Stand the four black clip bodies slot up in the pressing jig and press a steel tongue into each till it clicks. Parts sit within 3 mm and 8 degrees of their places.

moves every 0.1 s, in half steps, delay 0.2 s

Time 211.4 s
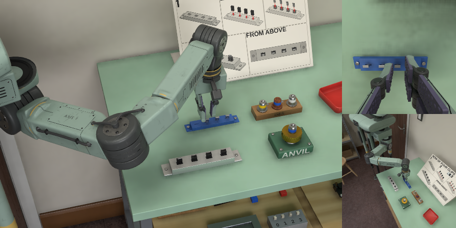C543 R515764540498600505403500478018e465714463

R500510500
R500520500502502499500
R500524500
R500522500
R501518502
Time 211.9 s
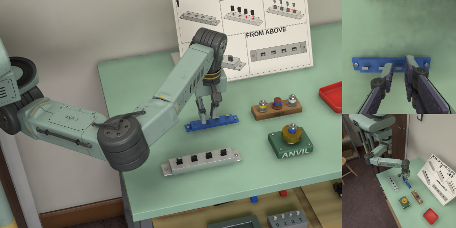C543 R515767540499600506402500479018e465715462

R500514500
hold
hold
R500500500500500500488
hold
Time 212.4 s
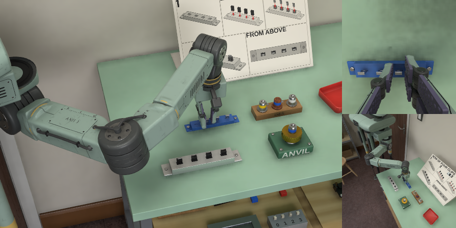C543 R515770540499600506402500478018e465717461

hold
hold
hold
hold
hold
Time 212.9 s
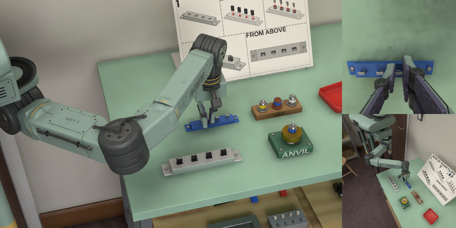C543 R515770540499600506402500478010e465717462

hold
R500486500
R501470498
R499452490
R495442476
R489456453498500501500
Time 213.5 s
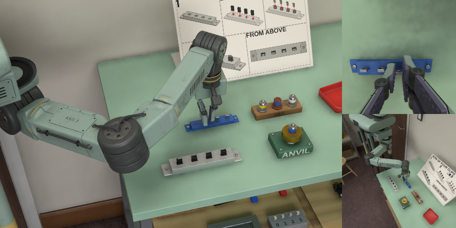C543 R515766540499600506402500479010e465714461

R482478430496500501500
R475494410496500499500
R472498394496500499500e435508433
R474500399496498499500e441512444
R476502409494498502500
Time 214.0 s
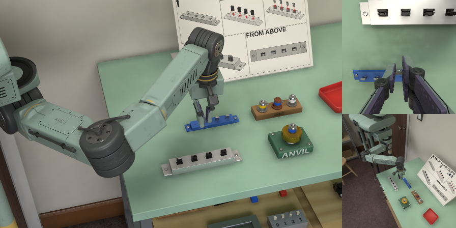C543 R510758523500600504402501478010e452711449

R480506429494500502500
R485510446
R492516471
R497520488
R499514498
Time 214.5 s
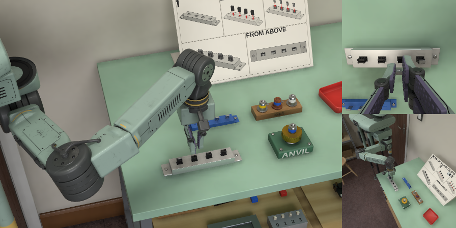C543 R505760503500600501402500478010e441714440

hold
hold
hold
R501502502
hold
R501504502
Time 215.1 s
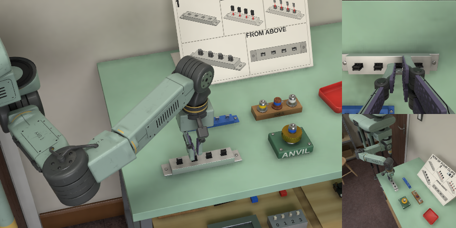C543 R504762502500600500402500478010e440715439

R500504500
R500504500
R500506500
R500508500
R500508500
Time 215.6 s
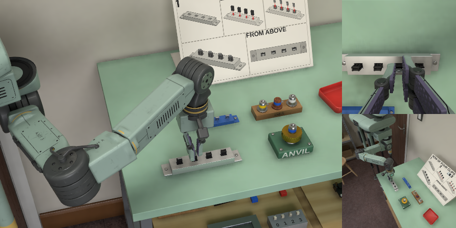C543 R505763502500600501402500478010e441715439

R500508500
R500510500
R500512500
R500512500499500498500
R500508500
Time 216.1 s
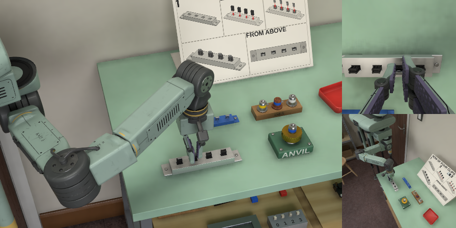C543 R504766502500600500402500478010e441716439

R500506500
R500508500
R500510500
R500500500
hold
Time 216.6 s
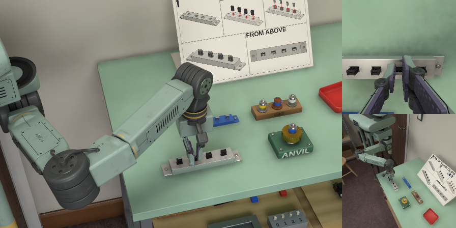C543 R504767502501600500402501478010e440717439

hold
hold
hold
hold
R500502500500500500510
R500502500500500500508
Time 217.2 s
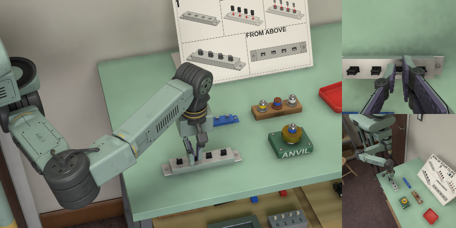C543 R504767502501600500402501478010e440717439

hold
hold
R500492500
R500476500
R505466509
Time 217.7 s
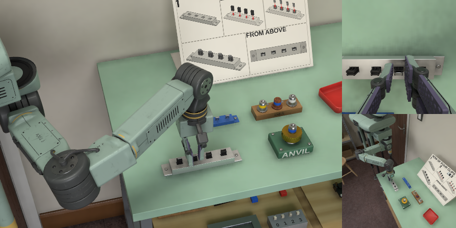C543 R504766502500600500402501478018e440716439

R514462529
R524470556502500501500
R536484583505500503500
R543498602507500502500
R547506609
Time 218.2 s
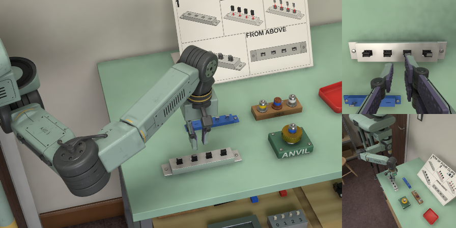C543 R510759513500600502402500478018e449712446

R546512603504500499500
R540518591504500499500
R530522570
R519520545
R511512526
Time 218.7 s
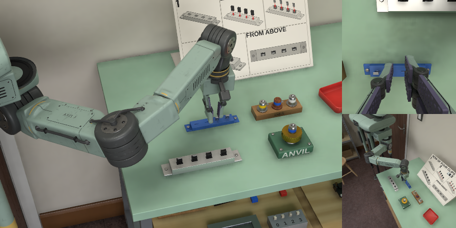C543 R521762539498600505402499478018e467712465

hold
R501502502
hold
hold
R500510500e501512498
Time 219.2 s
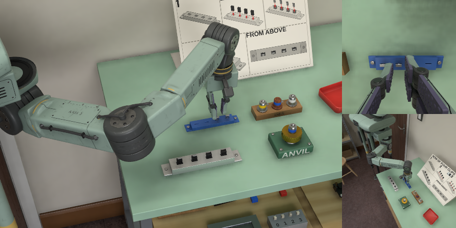C543 R522764542499600505402500478018e468713467

R500520500502502499500
R500524500
R500522500
R500520500
R502514499
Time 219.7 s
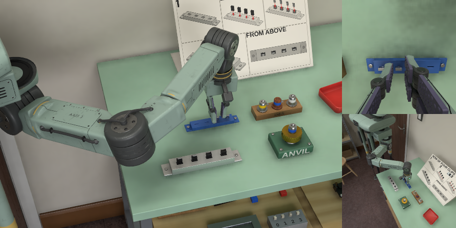C543 R522768542499600506402500479018e469716466

R500506500
hold
R500500500
R502500499500500500488
R500500500
hold
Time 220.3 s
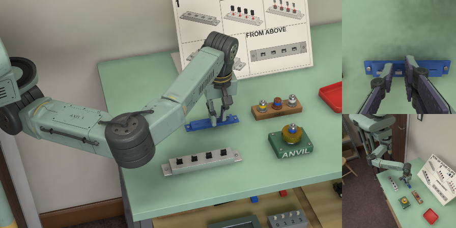C543 R522770542499600506402501479018e469717466

hold
hold
hold
hold
hold
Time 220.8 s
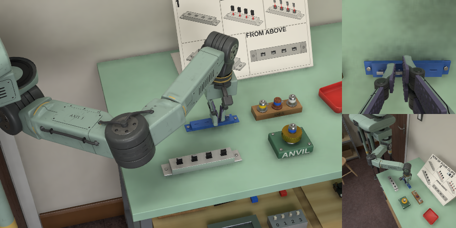C543 R522770542499600506402501479010e469717466

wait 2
R500486500
R501470498
R499454490
R498444478498500501500
R491458455
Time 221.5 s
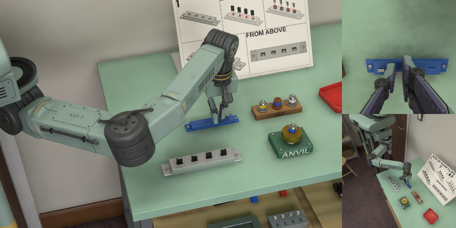C543 R522766542499600506402501479010e468714466

R487478431496500501500
R481494410496500499500
R479498396496498499500
R479500402496498499500e448510442
R481502412
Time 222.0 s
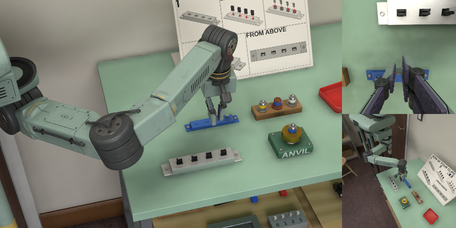C543 R519758524500600504402501479010e457711454

R487506431496500501500
R489508447496500501500
R494514471
R497518488
R499514498
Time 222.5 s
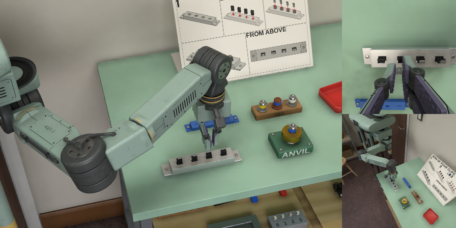C543 R514760505500600501402500478010e447713445

hold
hold
hold
R501500502
R501502504498500501500
hold
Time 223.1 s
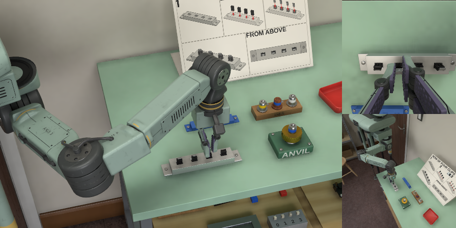C543 R514762504500600501402500478010e447714444

R499504502
R498504501
R500506500
R500506500
R500508500
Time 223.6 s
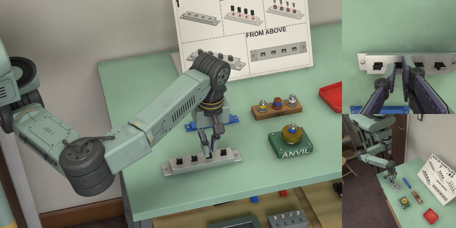C543 R514763505500600500402500478010e448714445

R500508500
R500510500
R500512500
R500512500
R500510500
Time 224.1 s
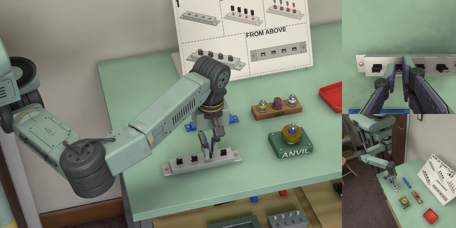C543 R514765505500600500402500478010e448715444

R500508500
R500508500
R500510500
R500500500
hold
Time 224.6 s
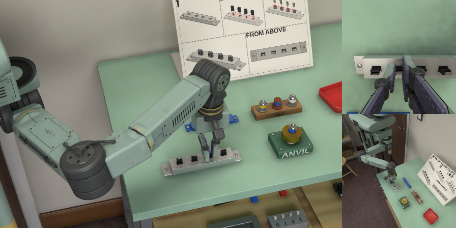C543 R514767505500600500402500478010e448716444

hold
hold
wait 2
R500500500500500500510
R500500500500500500508
hold
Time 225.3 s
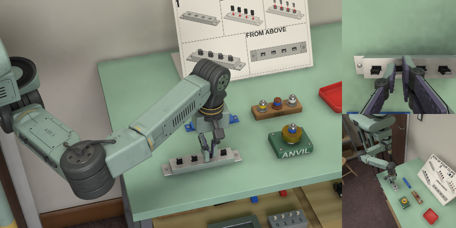C543 R514767505500600500402500478011e448716444

hold
R500498500
R500484500
R501470504
R508464523502500499500
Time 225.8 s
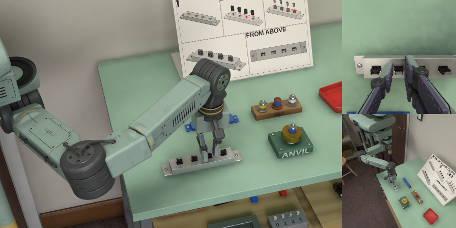C543 R514765505500600500402500478018e448715444

R517466547
R529478575504502501500
R537494595505502503500
R539506603504500501500
R540510605506500500500
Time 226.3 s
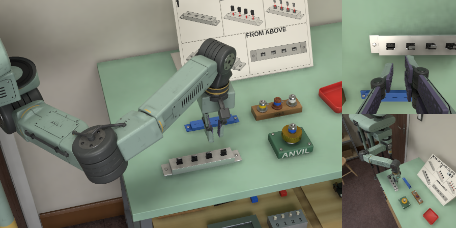C543 R520759520499600503402499479018e458711454

R534516592
R529522573
R520520550
R513514530
R506508515
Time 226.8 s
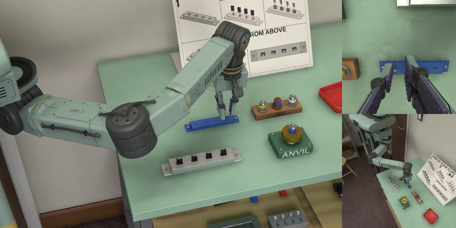C543 R529763542498600505402499479018e471713471

hold
hold
hold
hold
R500508500
R500518500
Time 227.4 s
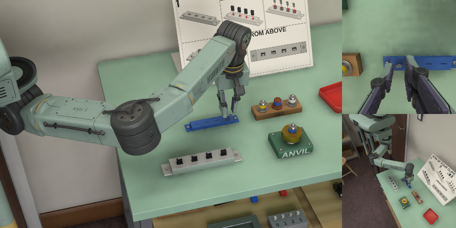C543 R530764544499600505402500479018e472713472

R500524500500498500500
R500522500
R500516500
R500512500
R500508500
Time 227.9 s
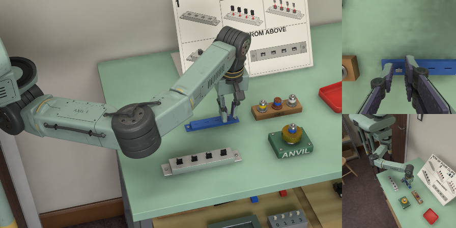C543 R530769544499600505402500478018e472716472

hold
hold
R500500500500500500488
hold
hold
hold
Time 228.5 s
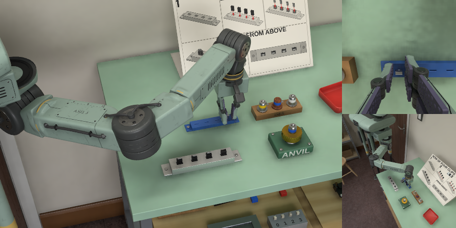C543 R530770544499600505402500478017e472716472

hold
hold
hold
hold
hold
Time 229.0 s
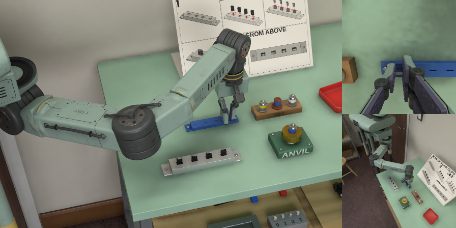C543 R530770544499600505402500478010e472716472

hold
R500486500
R499470498
R499452490e495484497
R498446478
R494458456498500501500
R492478434496500499500
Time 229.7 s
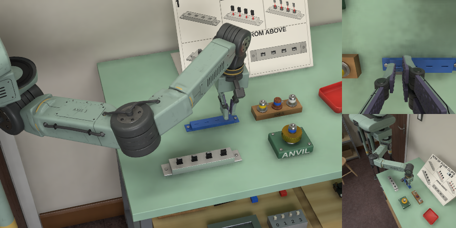C543 R529762542499600506402500478010e471713471

R488492412
R486498400496500499500
R484502400
R488502412496500501500
R490504428496500501500
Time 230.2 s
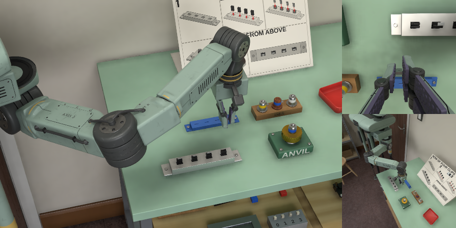C543 R526758521500600503402501478010e460711457

R491508446496500499500
R496516470
R499520490498500501500
R499514498
hold
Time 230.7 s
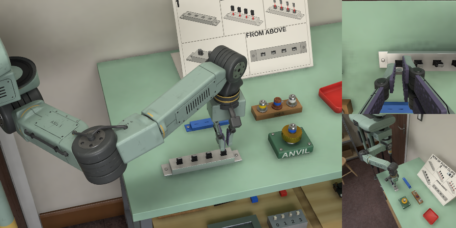C543 R524760506501600500402501478010e454712450

hold
hold
hold
R501500502
R501502504
R501504504
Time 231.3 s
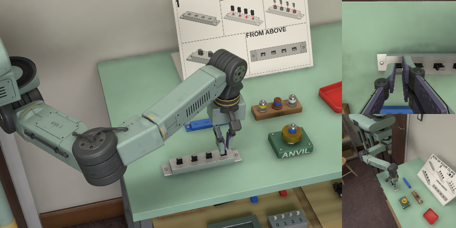C543 R524762507500600500402500478010e454712450

R501504502
R500504500
R500506500
R500508500
R500508500
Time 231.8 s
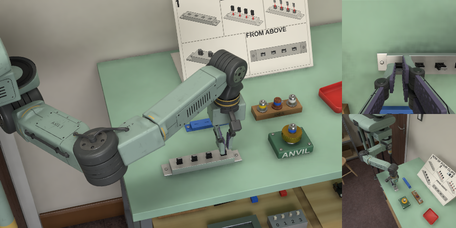C543 R524763507500600500402500478010e454713450

R499510498
R499510498
R500510500
R500512500
R500510500e502510499
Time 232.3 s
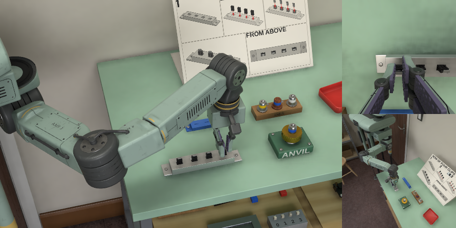C543 R524765507500600500402500478010e454714450

R500508500e502510499
R500508500e502508499
R500508500
R500500500
hold
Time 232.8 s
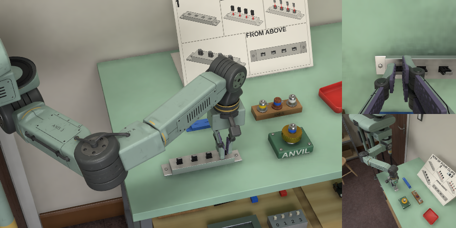C543 R524767507501600500402501478010e455716450

hold
hold
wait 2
R500502500500500500510
R500502500500500500508
hold
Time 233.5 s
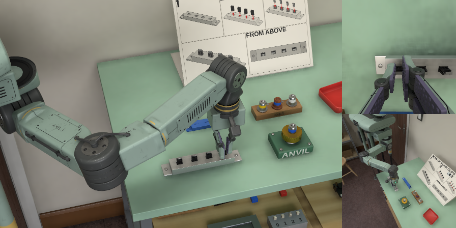C543 R524767507500600500402500478012e455716450

hold
R500492500
R500476500
R498452501500500500540
R492428500500500500540
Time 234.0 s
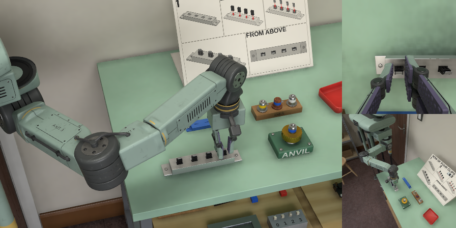C543 R524765507500600500402500478018e454715450

R484418500500500500540
R478422502500500500536
R476436503
R480454502
R485474500
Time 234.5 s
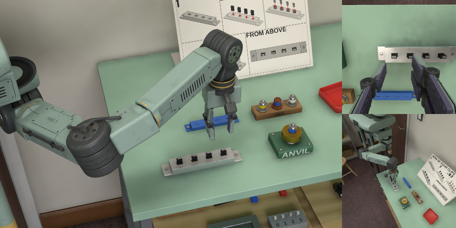C543 R520745507501600500402501478049e452705451

hold
hold
hold
hold
hold
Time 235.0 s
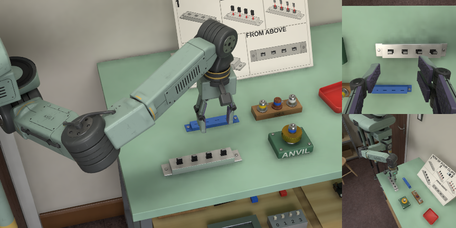C543 R518742507500600500402500478060e451703451

hold
hold
hold
hold
hold
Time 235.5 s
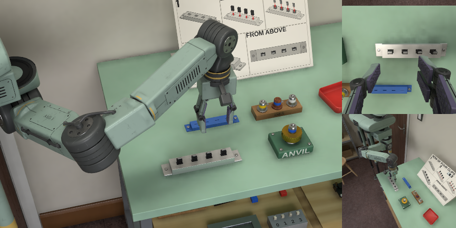C543 R518742507500600500402500478060e451703451

done
